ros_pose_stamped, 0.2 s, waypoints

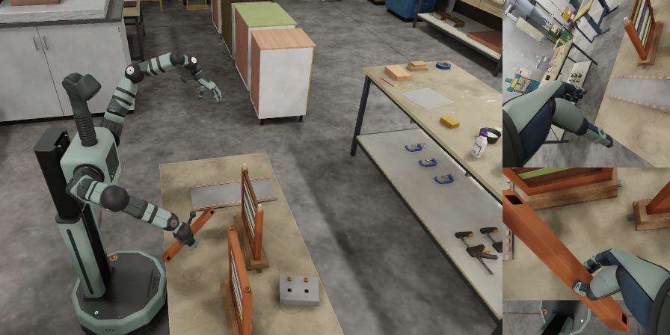R 463 -247 148, -42 73 -53, 62 -19 -76, 20, tips 12 23 104, 18 56 105, 4 56 105, -8 36 47. L 539 381 477, 0 0 -100, -94 33 1, 81, tips 13 10 103, 18 -89 104, 3 -89 105, -11 -90 102. Base. Camera 682 -1422 1422, 3 79 -61, 100 -3 2
right_pose: {position: {x: 0.4631, y: -0.2467, z: 0.1483}, orientation: {x: -0.771, y: -0.414, z: 0.016, w: 0.484}}
right_gripper: {position: 0.0198}
right_thumb: {thumb_x: 0.0124, thumb_y: 0.0234, thumb_z: 0.1042}
right_index: {index_x: 0.0183, index_y: 0.0559, index_z: 0.1052}
right_middle: {middle_x: 0.0043, middle_y: 0.0556, middle_z: 0.1046}
right_ring: {ring_x: -0.0082, ring_y: 0.0356, ring_z: 0.0472}
left_pose: {position: {x: 0.5393, y: 0.3814, z: 0.4774}, orientation: {x: 0.580, y: -0.815, z: -0.003, w: 0.001}}
left_gripper: {position: 0.0806}
left_thumb: {thumb_x: 0.0126, thumb_y: 0.0103, thumb_z: 0.1033}
left_index: {index_x: 0.0178, index_y: -0.0890, index_z: 0.1043}
left_middle: {middle_x: 0.0034, middle_y: -0.0895, middle_z: 0.1053}
left_ring: {ring_x: -0.0106, ring_y: -0.0901, ring_z: 0.1021}
base: {forward: 0.0000, left: 0.0000, turn_left: 0.000}

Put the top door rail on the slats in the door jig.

right_pose: {position: {x: 0.4526, y: -0.2310, z: 0.1508}, orientation: {x: -0.735, y: -0.321, z: -0.015, w: 0.597}}
right_gripper: {position: 0.0051}
right_thumb: {thumb_x: 0.0154, thumb_y: 0.0574, thumb_z: 0.0882}
right_index: {index_x: 0.0170, index_y: 0.0368, index_z: 0.0981}
right_middle: {middle_x: 0.0042, middle_y: 0.0390, middle_z: 0.0969}
right_ring: {ring_x: -0.0082, ring_y: 0.0366, ring_z: 0.0462}
left_pose: {position: {x: 0.5392, y: 0.3815, z: 0.4774}, orientation: {x: 0.580, y: -0.815, z: -0.002, w: 0.001}}
base: {forward: 0.0003, left: -0.0004, turn_left: 0.000}
